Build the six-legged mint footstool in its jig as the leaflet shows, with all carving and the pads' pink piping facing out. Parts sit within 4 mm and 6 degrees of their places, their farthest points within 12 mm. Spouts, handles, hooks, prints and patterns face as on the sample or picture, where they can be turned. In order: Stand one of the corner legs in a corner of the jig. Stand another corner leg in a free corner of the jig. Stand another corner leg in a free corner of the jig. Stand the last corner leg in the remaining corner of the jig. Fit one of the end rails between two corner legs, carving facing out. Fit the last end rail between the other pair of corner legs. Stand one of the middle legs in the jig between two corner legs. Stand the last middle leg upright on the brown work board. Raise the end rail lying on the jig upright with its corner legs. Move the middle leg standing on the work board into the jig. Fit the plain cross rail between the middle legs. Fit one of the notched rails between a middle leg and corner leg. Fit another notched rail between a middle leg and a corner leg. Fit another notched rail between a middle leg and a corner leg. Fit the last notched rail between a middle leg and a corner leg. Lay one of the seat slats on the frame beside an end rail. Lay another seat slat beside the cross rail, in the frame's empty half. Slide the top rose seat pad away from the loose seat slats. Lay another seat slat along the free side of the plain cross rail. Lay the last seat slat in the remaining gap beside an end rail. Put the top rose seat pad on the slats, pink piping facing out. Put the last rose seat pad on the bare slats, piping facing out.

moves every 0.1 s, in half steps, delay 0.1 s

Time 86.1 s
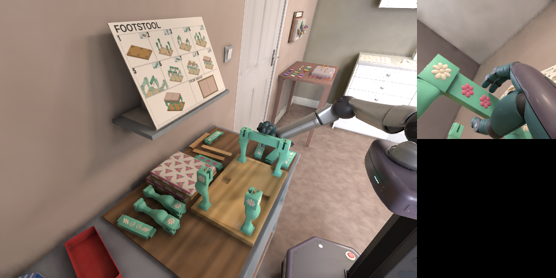C533 R561618432445498417501400502056t515512624i524583625m506583625r490541558l478540553e651592455

Rr500500503l501499506
Rr500500502l501499504
Rr500500502
Rr500500502l500500501
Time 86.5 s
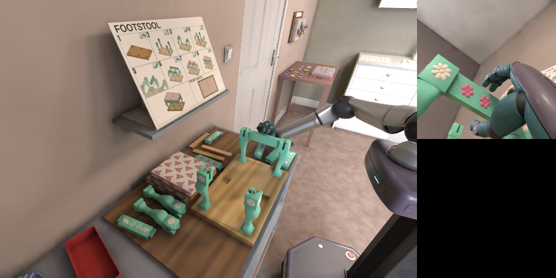C533 R561618432445498417501400502059t515510624i524584625m506584625r490540563l479539558e651592455

Rr500500502l500500501
Rr500500502
Rr500500502
hold
R509498508
R523498529e511506499
R538488535
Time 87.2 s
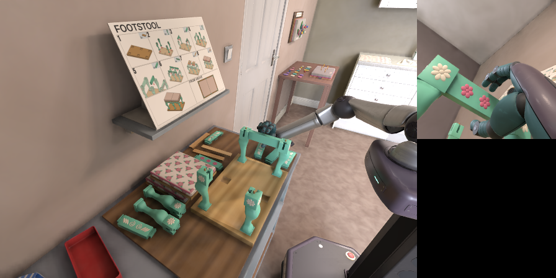C533 R561618432445498417501400502059t515510624i524584625m506584625r490540566l478539559e651592455

R552468523
R562442500
R570422483e587436506
R578412471
